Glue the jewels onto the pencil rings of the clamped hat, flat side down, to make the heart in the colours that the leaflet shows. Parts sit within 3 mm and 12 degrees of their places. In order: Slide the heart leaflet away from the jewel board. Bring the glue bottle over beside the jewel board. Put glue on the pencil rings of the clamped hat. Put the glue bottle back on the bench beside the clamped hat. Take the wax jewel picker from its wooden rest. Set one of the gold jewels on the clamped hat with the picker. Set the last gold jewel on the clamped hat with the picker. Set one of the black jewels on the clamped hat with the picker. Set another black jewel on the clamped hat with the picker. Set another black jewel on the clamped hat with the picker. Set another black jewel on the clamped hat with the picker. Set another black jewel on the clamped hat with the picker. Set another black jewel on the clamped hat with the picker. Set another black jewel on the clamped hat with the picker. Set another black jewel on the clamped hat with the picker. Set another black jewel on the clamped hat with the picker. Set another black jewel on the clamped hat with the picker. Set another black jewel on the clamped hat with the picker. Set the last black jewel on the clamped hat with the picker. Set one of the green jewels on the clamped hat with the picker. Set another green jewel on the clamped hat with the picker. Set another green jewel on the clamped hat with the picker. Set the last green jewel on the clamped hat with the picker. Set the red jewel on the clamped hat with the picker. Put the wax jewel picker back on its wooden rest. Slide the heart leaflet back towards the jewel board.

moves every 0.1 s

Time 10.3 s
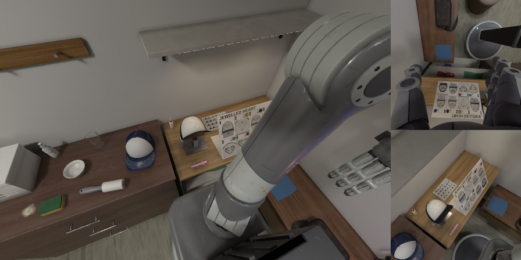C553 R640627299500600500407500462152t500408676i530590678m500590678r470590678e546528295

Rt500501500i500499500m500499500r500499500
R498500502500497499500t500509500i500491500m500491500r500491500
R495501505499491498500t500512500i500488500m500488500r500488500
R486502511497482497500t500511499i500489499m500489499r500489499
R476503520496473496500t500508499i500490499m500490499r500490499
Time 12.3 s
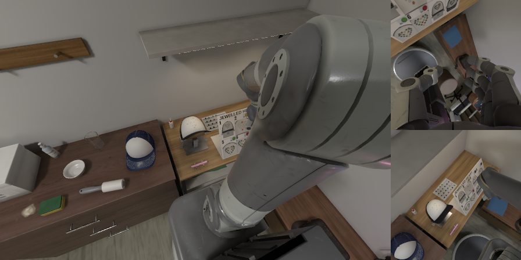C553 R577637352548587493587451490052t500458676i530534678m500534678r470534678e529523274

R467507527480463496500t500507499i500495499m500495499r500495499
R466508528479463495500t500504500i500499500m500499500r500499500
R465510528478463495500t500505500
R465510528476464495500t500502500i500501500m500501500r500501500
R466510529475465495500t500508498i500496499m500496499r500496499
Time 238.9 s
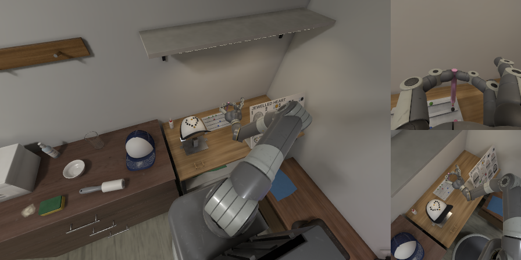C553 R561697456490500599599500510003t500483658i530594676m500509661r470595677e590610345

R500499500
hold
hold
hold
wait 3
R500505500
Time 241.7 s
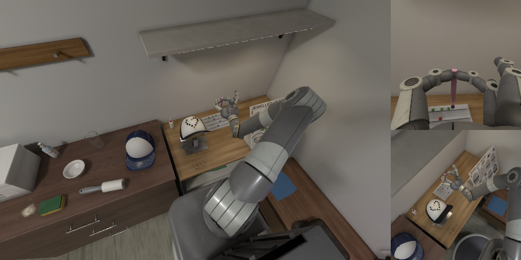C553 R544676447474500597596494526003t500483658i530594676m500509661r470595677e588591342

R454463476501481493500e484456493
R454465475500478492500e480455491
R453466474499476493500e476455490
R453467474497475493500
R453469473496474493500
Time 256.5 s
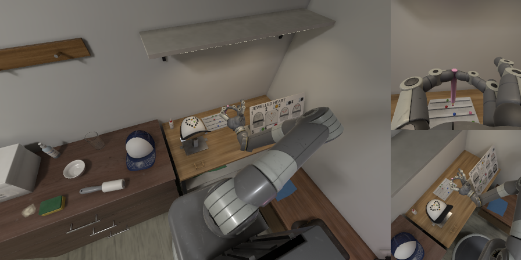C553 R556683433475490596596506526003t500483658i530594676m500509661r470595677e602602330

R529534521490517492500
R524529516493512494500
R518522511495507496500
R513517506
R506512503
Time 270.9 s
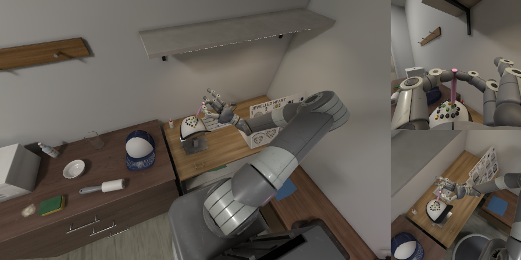C553 R511649405411471535533514593003t500483658i530594676m500509661r470595677e596587331

R497508500
R498505500
R499502500
R500501500
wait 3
R500499500
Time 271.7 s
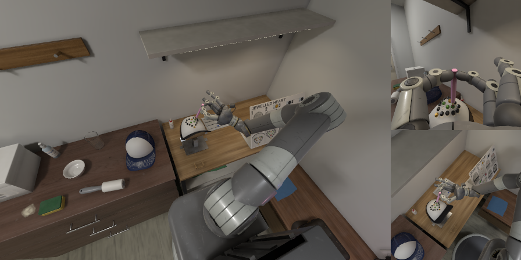C553 R511652406411471536533514593003t500483658i530594676m500509661r470595677e596589332

R501497500
R501495500
R501494500
R501496500
R501497500
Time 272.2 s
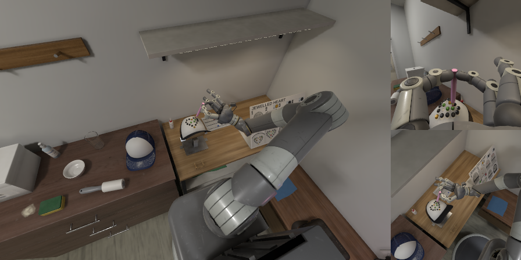C553 R511650406411471536533514593003t500483658i530594676m500509661r470595677e596587331

hold
hold
hold
R501497500
R503494501
R505492505500501499500
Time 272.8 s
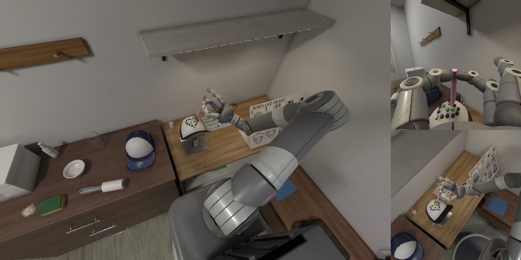C553 R512648406411471536533514593003t500483658i530594676m500509661r470595677e596586331

R508492511500503499500
R514496523500508497500
R519504532500512495500
R521514536499517494500
R521523537499522493500e495499506
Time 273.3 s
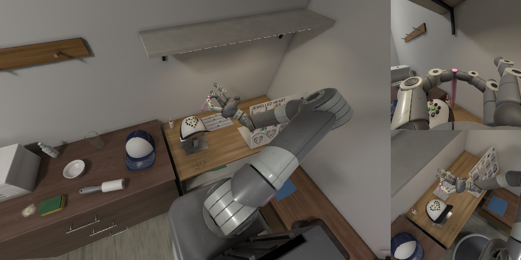C553 R520649419417477551550512586003t500483658i530594676m500509661r470595677e595584330

R519530535498525492500e495503508
R516534533497526492500e496507509
R516539532496526492500
R517541532495525493500
R517543532495523493500
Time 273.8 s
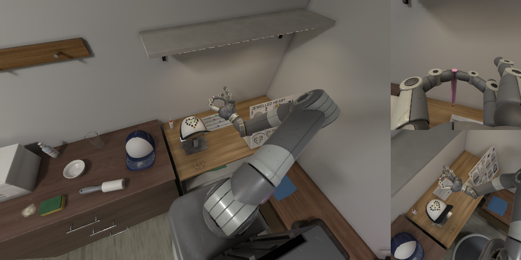C553 R531668439446490584584506555003t500483658i530594676m500510661r470595677e593590336

R517543533495520494500
R517543532495517495500
R517541530496514496500
R515535524497510497500e489526516
R511528517498506498500
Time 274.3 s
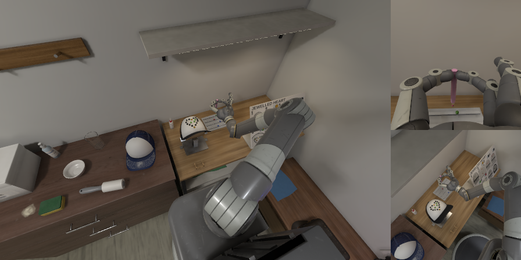C553 R541690456470499596596501530003t500483658i530594676m500510661r470595677e589606345

R506520510
R503515505
R501508501
R500503500
hold
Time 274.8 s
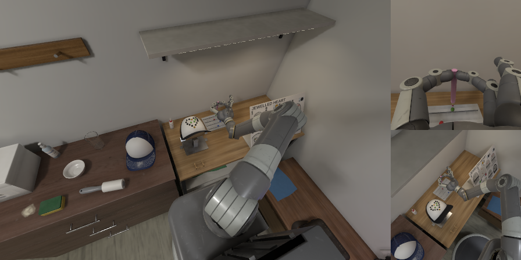C553 R543696459473500596596500527003t500483658i530594676m500510661r470595677e588612347

hold
hold
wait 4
R500504499
R500508499
R500509500
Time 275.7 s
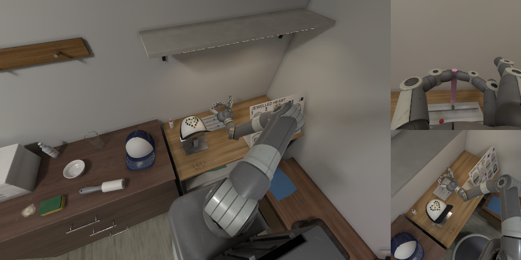C553 R542699459473501596596500527003t500483658i530594676m500510661r470595677e587614348

R500507500
hold
hold
R500498500
R500495500
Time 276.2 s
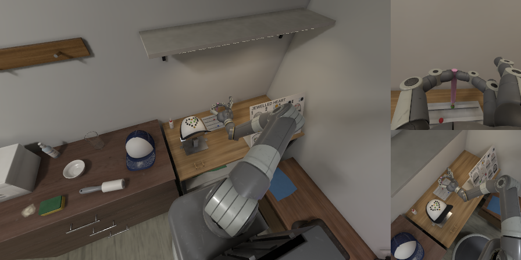C553 R543699459473501596596500527003t500483658i530594676m500510661r470595677e587615348

R500492500
R500492500
R500494500
R500496500
R500498500
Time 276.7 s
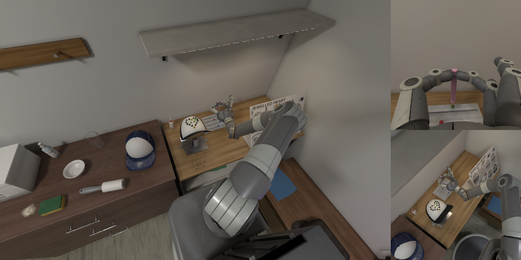C553 R543696459473501596596500527003t500483658i530594676m500510661r470595677e588612347

hold
hold
R497487496501497499500
R493473490502494498500
R486461479503489496500
R479456469504485495500
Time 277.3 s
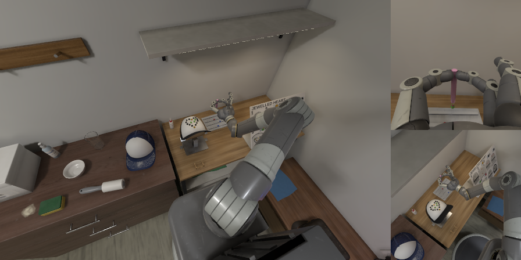C553 R539686454464499593593496536003t500483658i530594676m500510661r470595677e589602344

R473455463505481494500e497453487
R470459460506479493500
R468462460506478492500
R467464459506477491500
R465465458505477491500
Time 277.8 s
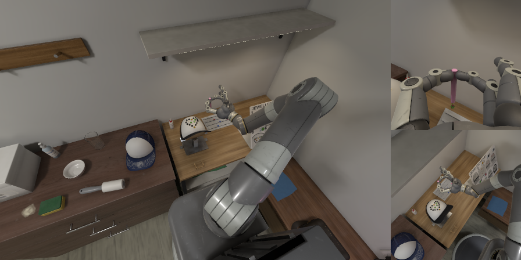C553 R522664432433499574573479566003t500483658i530594676m500510661r470595677e585578337

R463467458504478491500
R461468459503480491500
R459469459501482491500
R456471460499484492500
R454474461497487493500
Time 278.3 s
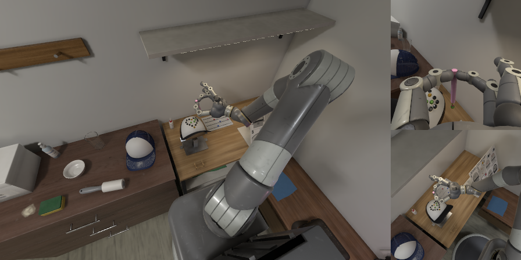C553 R500647409413510548543468585003t500483658i530594676m500510661r470595677e571555328

R455482465496491495500
R460490469496494497500
R472500479496496498500
R484508489497498499500
R494514497
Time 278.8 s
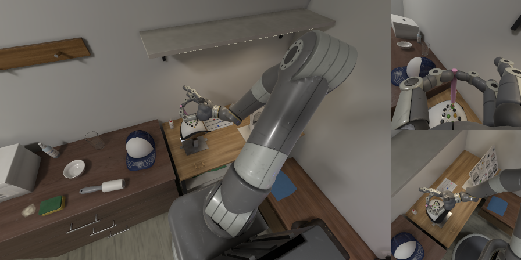C553 R482644395409518538532472590003t500483658i530594676m500510661r470595677e561545324

R499515500499499500500
R501509500
hold
R500500500
hold
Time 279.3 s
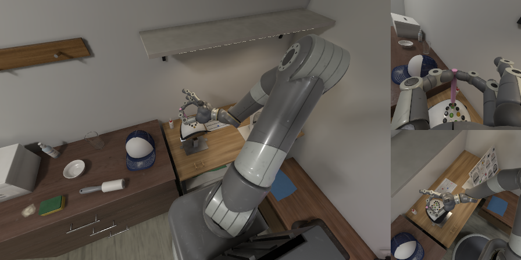C553 R482648395409518537531472591003t500483658i530594676m500510661r470595677e562548327

hold
hold
hold
R502504501
R504508502
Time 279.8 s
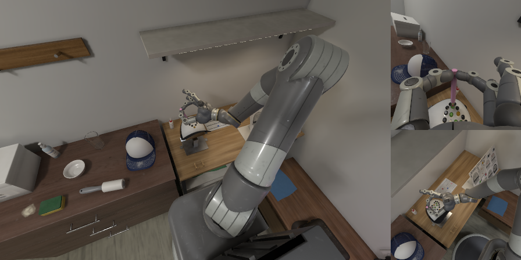C553 R483649395409519537531472591003t500483658i530594676m500510661r470595677e562548327

R503508502
R502505501
hold
R500501500
hold
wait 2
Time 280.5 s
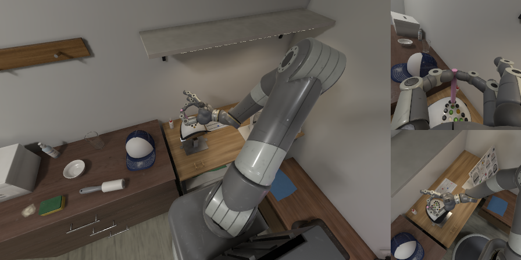C553 R483651395409518537531472591003t500483658i530594676m500510661r470595677e563550329

R500499499
R499497499
R498495499
R498495499
R499496499
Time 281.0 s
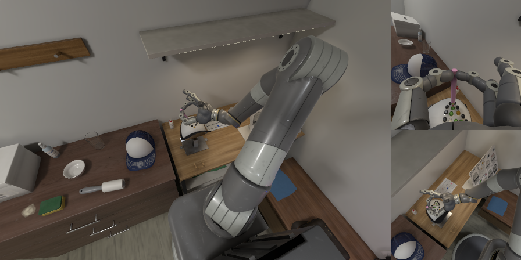C553 R483650395409519537531472591003t500483658i530594676m500510661r470595677e563549328

R500497500
R500498500
hold
hold
R499497499
R499494500
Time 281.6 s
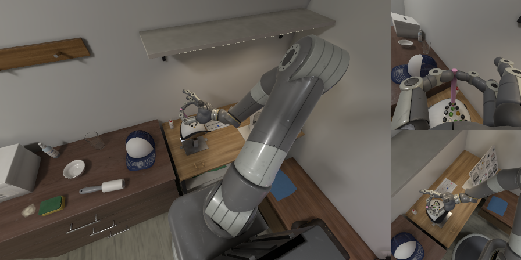C553 R482648395409519537531473591003t500483658i530594676m500510661r470595677e562548327

R503491505500502500500
R510490513500504501500
R523493526499507501500
R534499539498511502500
R539508545498515503500t500508496m500485490
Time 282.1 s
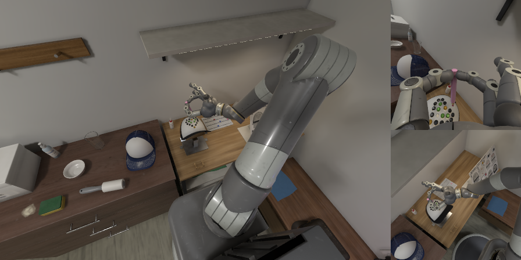C553 R492645406413518546542475587003t500483658i530594676m500510661r470595677e564548325

R539516546498518504500
R538523543497522506500
R538529541498524508500e520531519
R538536537499525509500e522539522
R537541533499526509500
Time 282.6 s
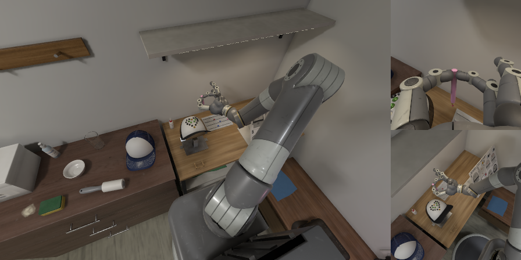C553 R513658430436511576574485565003t500483658i530594676m500509661r470595677e575563335

R536545529500525509500
R534547526501522509500
R532551523501519507500
R530551520501516506500
R524544515502511504500e509552511
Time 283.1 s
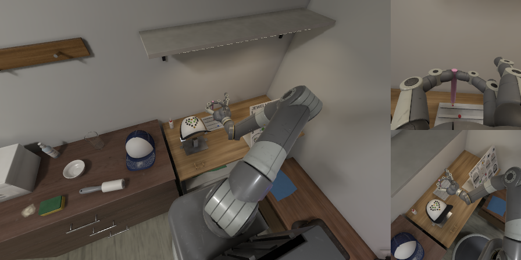C553 R532684444467502594594498533003t500483658i530594676m500509661r470595677e587595344

R518536510501507503500
R510526506500504501500
R505517503
R502509501500501500500
hold
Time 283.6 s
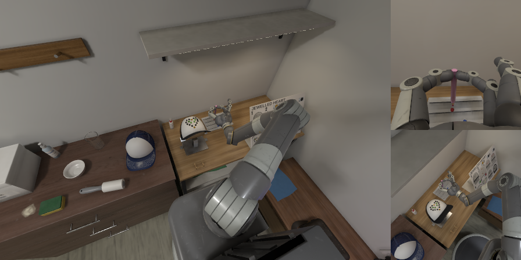C553 R538697448473500596596500527003t500483658i530594676m500509661r470595677e588609347

hold
hold
hold
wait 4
R500504500
R499508500
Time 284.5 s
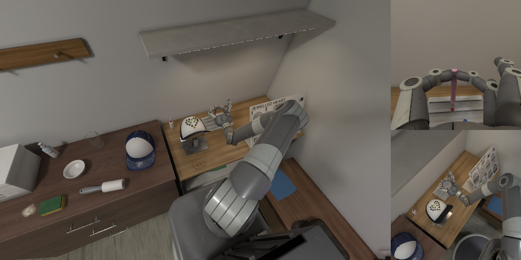C553 R538697448473500596596500527003t500483658i530594676m500509661r470595677e588610347

R499509500
R500507500
R500504499
hold
R500498500
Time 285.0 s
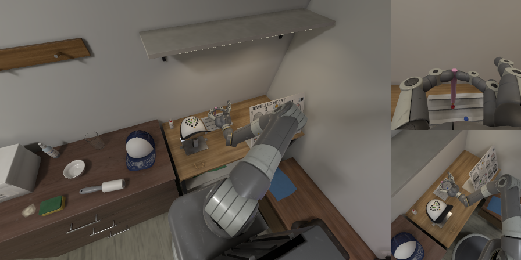C553 R538700448473500596596500527003t500483658i530594676m500509661r470595677e588613347

R500495500
R500492500
R500492500
R500494500
R500496500
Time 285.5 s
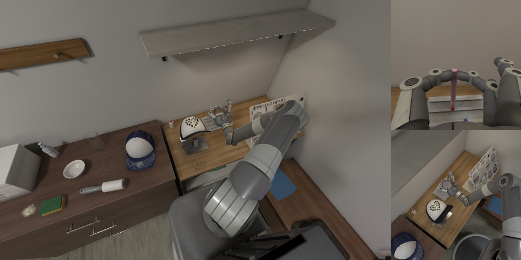C553 R538697448473501596596500527003t500483658i530594676m500509661r470595677e588610347

hold
hold
hold
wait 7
R500504500
R500508499
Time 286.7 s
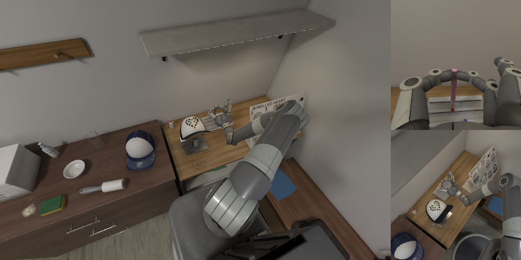C553 R538697448473500596596500527003t500483658i530594676m500509661r470595677e588610347

R500509499
R500508499
hold
hold
R501498500
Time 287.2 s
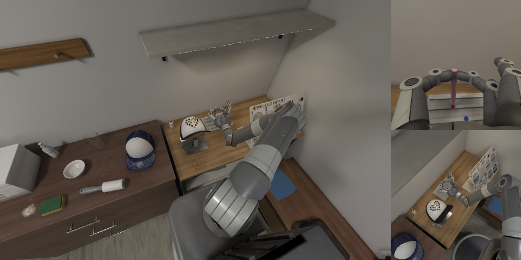C553 R538700448473500596596500527003t500483658i530594676m500509661r470595677e588613347

R501495500
R500492501
R499492500
R500494500
R500496500
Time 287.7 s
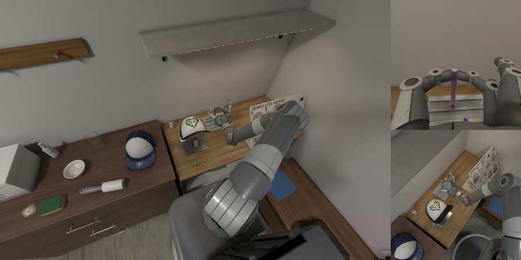C553 R538697448473501596596500527003t500483658i530594676m500509661r470595677e589610346

R500497500
hold
hold
hold
R497489496501498500500e499489499
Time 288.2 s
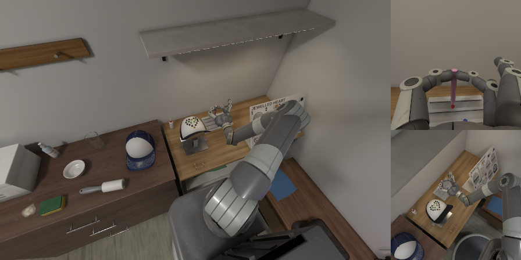C553 R538696447473500596596500527003t500483658i530594676m500509661r470595677e589609346

R494476490502496500500
R487465478505492500500
R482459468508487500500
R479457462510483500500
R478459459511481500500e506478486
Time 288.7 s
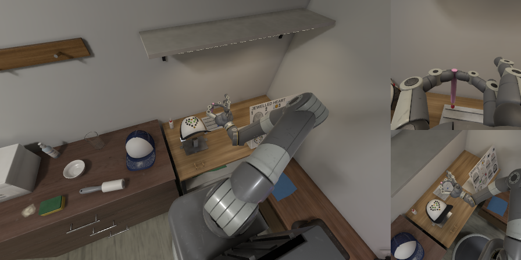C553 R529675432453489588588495547003t500483658i530594676m500509661r470595677e592596340

R478461457513479499500e503479488
R479462456513476499500
R479463455513474499500
R479464455512474498500
R477466455510474497500
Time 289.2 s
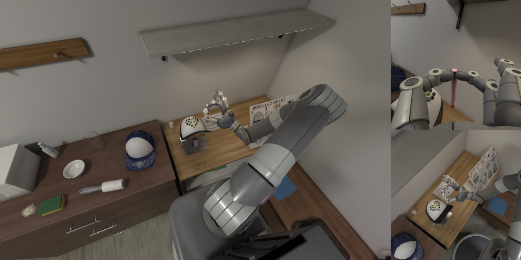C553 R517654407421475556560479577003t500483658i530594676m500509661r470595677e592583333

R475468455508475496500
R474475458504479496500
R474484463501484496500
R479495474499489498500
R485504485499493499500
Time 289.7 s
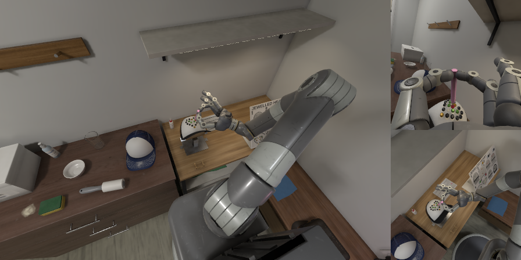C553 R504645388407479529534473590003t500483658i530594676m500509661r470595677e586570331

R491509495499496499500
R495510499
R497507500
hold
hold
hold
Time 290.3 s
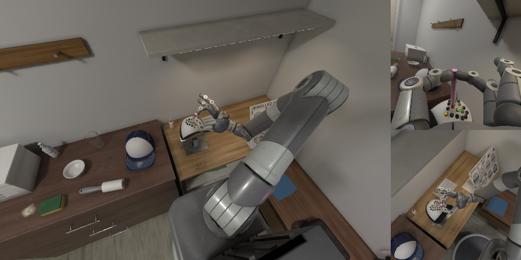C553 R502649387406480527532473591003t500483658i530594676m500509661r470595677e585572333

hold
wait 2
R500504502
R500508503
R500508503
R500505502
